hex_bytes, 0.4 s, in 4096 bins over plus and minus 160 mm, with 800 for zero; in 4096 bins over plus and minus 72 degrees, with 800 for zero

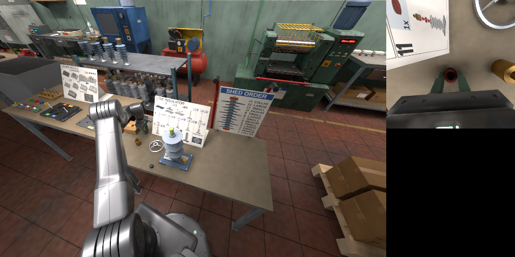R -382 750 716, 0 100 0, -26 0 -97, 30. Base. Head -62 45. Camera 764, 0 71 71, 100 0 0

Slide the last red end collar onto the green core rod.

8128046DC800800800C07800800800800800
